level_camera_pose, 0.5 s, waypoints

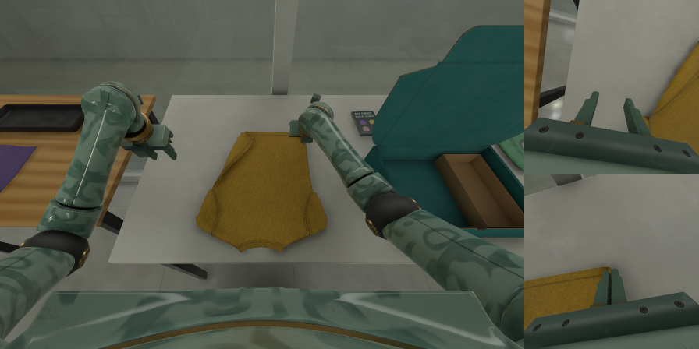R 145 542 524, 1 83 56, 100 -1 -1, 3. L -283 454 356, -1 98 21, 100 0 0, 45. Base. Head 0 57. Camera 565, 0 84 54, 100 0 0
R536635381501583556600499499003 L429613339499598521600500500045 B500500500 E500500

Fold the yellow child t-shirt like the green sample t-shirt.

R531630380510582556599491495001 E500499
